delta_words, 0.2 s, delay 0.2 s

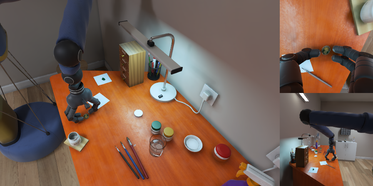R -243 679 496, 0 100 1, -80 0 -60, 33, tips 0 -28 159, 15 27 160, -15 27 160. Camera 1441, 3 72 70, 100 -4 0

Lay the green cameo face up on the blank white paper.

R down 13 tipaway 0 open 1t500500500i500500500m500500500
